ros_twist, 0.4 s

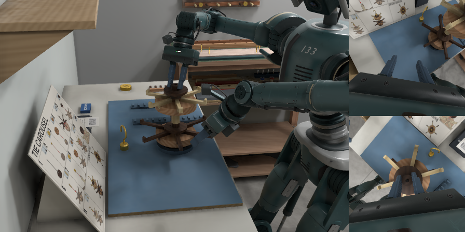R 452 -162 244, 27 32 -91, 77 -64 0, 26. L 446 113 196, 43 -47 -78, -74 -67 -1, 52. Base. Camera 759 1068 756, -22 -87 -44, -97 24 1

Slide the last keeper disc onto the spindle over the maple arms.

right_twist: {linear: {x: -0.001, y: -0.001, z: -0.006}, angular: {x: 0.03, y: -0.02, z: 0.00}}
right_gripper: {position: 0.000}
left_twist: {linear: {x: 0.000, y: 0.000, z: 0.000}, angular: {x: 0.00, y: 0.00, z: 0.00}}
left_gripper: {position: 0.052}
cmd_vel: {linear: {x: 0.000, y: 0.000}, angular: {z: 0.000}}
